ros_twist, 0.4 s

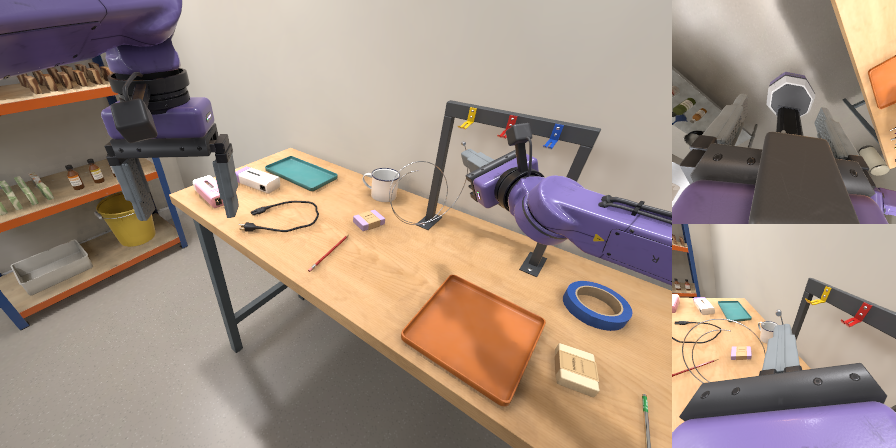R 703 -293 287, 99 14 -7, 16 -90 41, 0. L 498 154 328, 0 0 -100, 0 -100 0, 94. Camera 138 -6 544, 82 -5 -57, -6 -100 0

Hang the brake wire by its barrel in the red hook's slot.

right_twist: {linear: {x: 0.048, y: -0.099, z: -0.005}, angular: {x: 0.61, y: -0.14, z: -0.61}}
right_gripper: {position: 0.000}
left_twist: {linear: {x: 0.000, y: 0.000, z: 0.000}, angular: {x: 0.00, y: 0.00, z: 0.00}}
left_gripper: {position: 0.094}
